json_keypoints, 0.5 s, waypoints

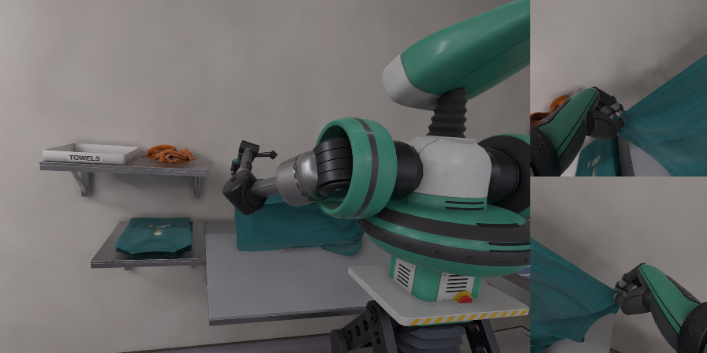R 724 -332 1117, 28 0 -96, 96 1 28, 0, tips 15 48 121, 20 59 126, 3 57 125, -13 52 122, -28 53 109. L 724 289 1095, 30 0 -95, -95 0 -30, 0, tips 18 -45 121, 24 -60 126, 3 -58 125, -13 -52 122, -27 -54 109. Base. Camera -484 488 1354, 95 -23 -19, -22 -97 9
{"right": {"points": [690.4, -332.5, 1232.0, 714.6, -332.0, 1114.1, 733.8, -331.9, 1119.7], "thumb": [14.6, 47.9, 121.0], "index": [20.1, 59.4, 126.0], "middle": [3.0, 56.9, 125.5], "ring": [-12.5, 51.6, 121.8], "little": [-27.7, 52.6, 109.4]}, "left": {"points": [687.6, 288.7, 1209.9, 714.3, 289.1, 1092.4, 733.4, 289.2, 1098.5], "thumb": [17.9, -45.4, 121.1], "index": [23.8, -59.7, 126.0], "middle": [3.4, -57.6, 124.6], "ring": [-13.0, -52.3, 122.0], "little": [-27.1, -53.7, 109.3]}, "base": [0.0, 0.0, 0.000]}

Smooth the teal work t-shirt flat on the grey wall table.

{"right": {"points": [663.1, -330.0, 1213.7, 687.5, -329.9, 1095.8, 706.7, -329.8, 1101.4], "thumb": [19.1, 70.3, 108.7], "index": [20.1, 39.9, 117.7], "middle": [4.4, 47.9, 120.9], "ring": [-12.5, 51.5, 121.8], "little": [-27.6, 53.1, 109.4]}, "left": {"points": [662.6, 287.7, 1191.7, 688.3, 287.6, 1074.0, 707.4, 287.5, 1079.9], "thumb": [19.1, -67.9, 108.9], "index": [20.0, -40.5, 118.0], "middle": [4.1, -48.9, 120.5], "ring": [-13.0, -52.2, 122.0], "little": [-27.5, -54.1, 109.3]}, "base": [0.0, -0.1, 0.000]}
